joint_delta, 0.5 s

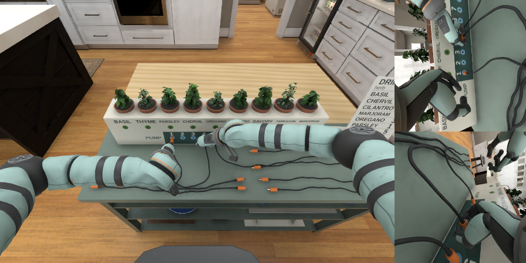R joints 69 37 -87 81 70 -24 -21, 546 -30 826, 48 -2 -88, 2 100 -1, 0, tips 15 34 91, 16 42 91, 5 38 52. L joints 55 40 -75 120 49 -124 89, 444 134 896, 29 57 -77, -89 45 0, 8, tips 14 -25 90, 15 -54 91, 5 -37 62. Torso joints 286. Base. Head 0 45. Camera 118 1 1411, 65 0 -76, 0 -100 0

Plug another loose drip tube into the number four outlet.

R502483487465524522466501t503518488i504484488m500500500 L500501500500499501500500t500500500i500501500m500500500 B500500500
